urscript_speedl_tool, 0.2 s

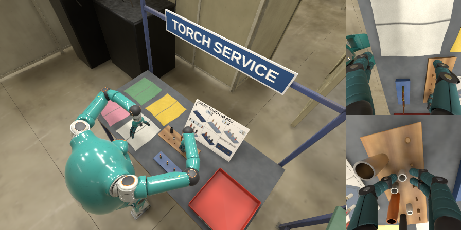R 96 1277 608, 0 100 0, -78 0 -62, 25, tips 0 -22 145, 12 20 146, -12 21 147. L -238 1178 701, -1 100 -2, 77 1 64, 126, tips 0 75 145, 12 -74 147, -12 -74 147. Base. Camera 2166, 0 82 58, 100 0 0

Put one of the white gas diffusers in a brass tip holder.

speedl(in_tool([0.008, -0.010, 0.001, 0.00, 0.00, -0.17]), a=5) # right
rq_move(204) # right
set_thumb([0.000, 0.000, 0.000]) # right
set_index([0.000, 0.000, 0.000]) # right
set_middle([0.000, 0.000, 0.000]) # right
speedl(in_tool([0.000, 0.000, 0.000, 0.00, 0.00, 0.00]), a=5) # left
rq_move(0) # left
set_thumb([0.000, 0.000, 0.000]) # left
set_index([0.000, 0.000, 0.000]) # left
set_middle([0.000, 0.000, 0.000]) # left
set_base([0.000, 0.000, 0.00])
